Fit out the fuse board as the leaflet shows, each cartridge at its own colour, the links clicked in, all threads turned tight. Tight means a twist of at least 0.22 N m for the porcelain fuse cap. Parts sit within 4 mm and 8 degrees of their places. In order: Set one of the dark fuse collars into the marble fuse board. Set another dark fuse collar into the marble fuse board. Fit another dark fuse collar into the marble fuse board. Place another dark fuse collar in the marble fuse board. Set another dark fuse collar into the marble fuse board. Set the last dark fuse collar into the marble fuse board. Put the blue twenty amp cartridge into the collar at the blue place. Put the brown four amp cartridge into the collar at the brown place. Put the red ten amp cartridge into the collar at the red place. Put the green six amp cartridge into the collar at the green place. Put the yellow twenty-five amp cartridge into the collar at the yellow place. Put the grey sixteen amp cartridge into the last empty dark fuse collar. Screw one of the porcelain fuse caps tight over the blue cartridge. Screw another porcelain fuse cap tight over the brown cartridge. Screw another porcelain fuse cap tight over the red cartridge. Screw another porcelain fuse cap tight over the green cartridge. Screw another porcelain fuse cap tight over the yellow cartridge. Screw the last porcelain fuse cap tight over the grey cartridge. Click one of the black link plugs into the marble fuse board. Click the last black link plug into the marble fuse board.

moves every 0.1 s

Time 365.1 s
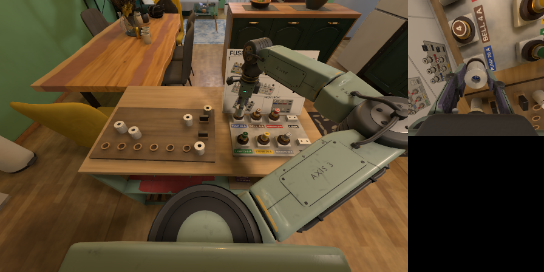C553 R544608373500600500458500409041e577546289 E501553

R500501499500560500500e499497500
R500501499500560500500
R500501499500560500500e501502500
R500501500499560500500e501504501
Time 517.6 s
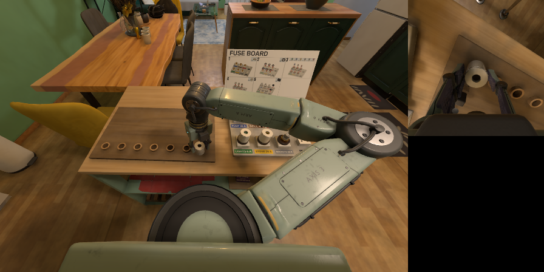C553 R495620329500600500410500456044e578558292 E501553

hold
hold
hold
R500500500500500500494
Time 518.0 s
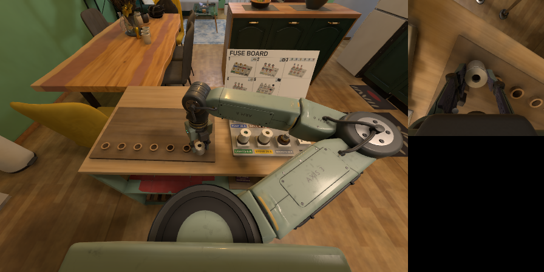C553 R495620329500600500410500456041e578558292 E501553

hold
hold
hold
hold
R500491500
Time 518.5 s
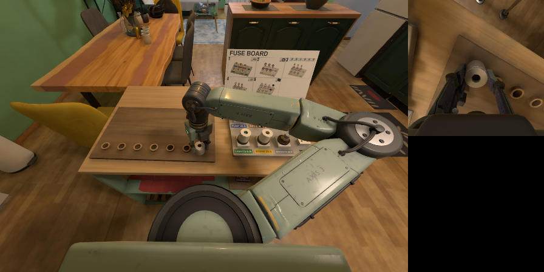C553 R495620329500600500410500456041e578558292 E501553

R500479500
R501462500
R505450500500499500500
R522448502500492500500e507491481
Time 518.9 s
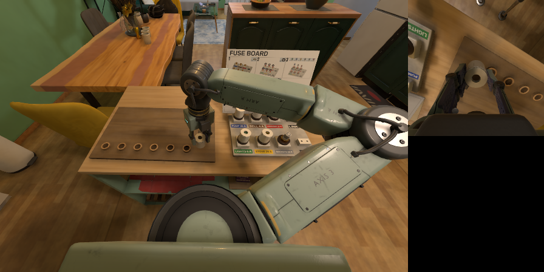C553 R496606329500600501411500455041e578551290 E501553

R540456504499482500500e513494467
R551472505499469500500e517503461
R552487505500459499500e516517468
R552496505500453499500
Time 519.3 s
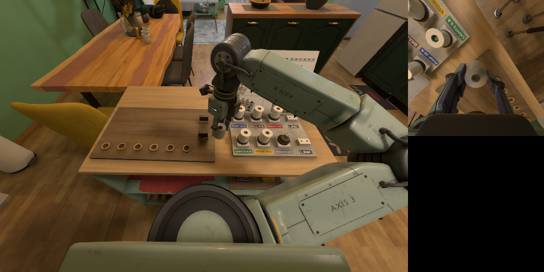C553 R517593330499600500441500419041e584554276 E501553

R554500505500449499500
R553501505500449499500e510524474
R550501504500451499500e506509474
R550500505500451499500e505497470
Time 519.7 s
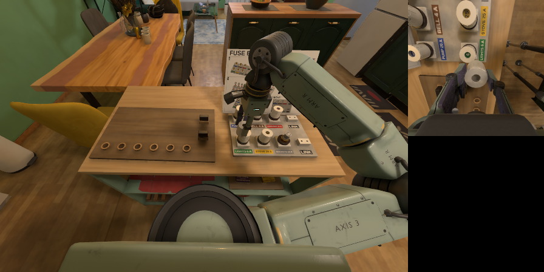C553 R538593332499600500509500400041e588564266 E501553

R549501505500452499500e503489470
R550501505501452499500e501487472
R550500504501451500500e500489476
R551500504500451500500e498482478
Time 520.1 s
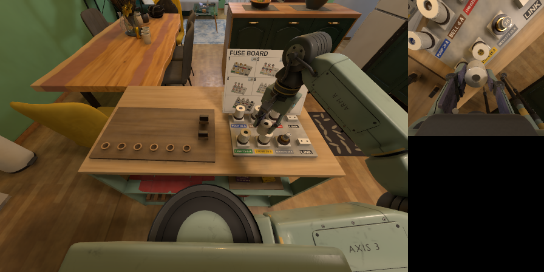C553 R559593334499600500569500428041e589560254 E501553

R555500505500452499500e495471478
R555501505501458499500e496479484
R548504505501473499500e499496492
R539508504501485499500
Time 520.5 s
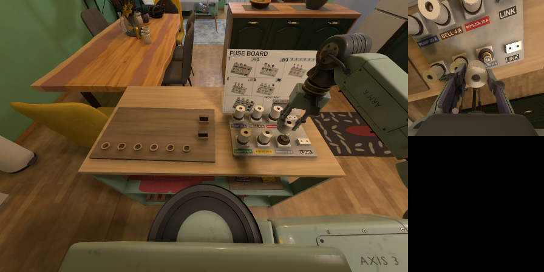C553 R580594336499600500595500470041e588553248 E501553

R528510503
R519510502
R509509501
R503508501
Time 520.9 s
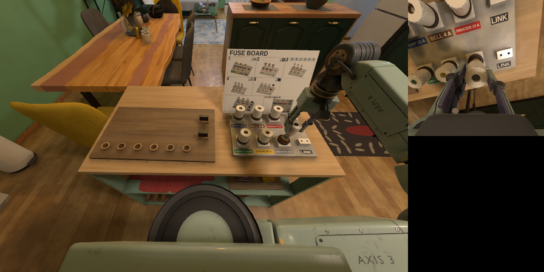C553 R587598336500600500596500473041e588556248 E501553

hold
R500502501
R500500500
R500500500
hold
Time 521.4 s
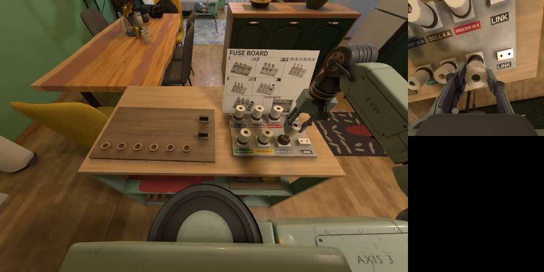C553 R587599336500600500596500473041e589557248 E501553

hold
R499502500
R499505499
R499511499
R500514500
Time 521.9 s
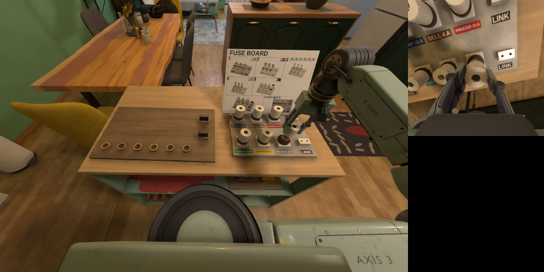C553 R587601336500600500596500473041e589558247 E501553

R500515500
R500513500
R500512500
R500509500
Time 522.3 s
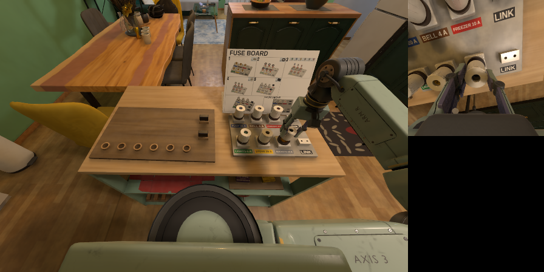C553 R587607336500600500596500473041e589561247 E501553

R500505500
R500502500
hold
hold
R500501500499505500500
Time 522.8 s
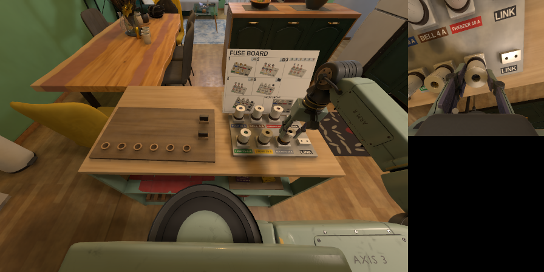C553 R587608336500600500596500473041e589561247 E501553

R500501500499514500500
R500502501500532500500
R499502501500549500500
R500502501500557500500
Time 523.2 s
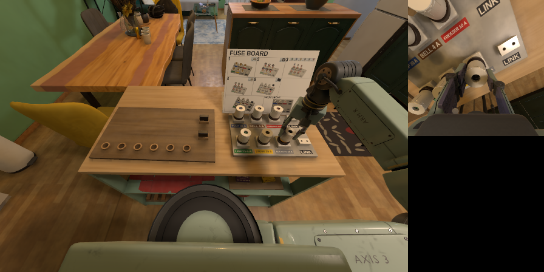C553 R587608336500600500577500437041e589560247 E501553

R500502501500560500500
R500502501500560500500
R500502501500560500500
R500502501500560500500
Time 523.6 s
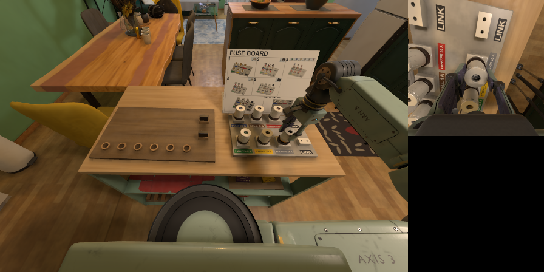C553 R586608337500600500504500400041e588555247 E501553

R500502501500561500500
R501501500500560500500
R501501500500561500500
R501501500500561500500
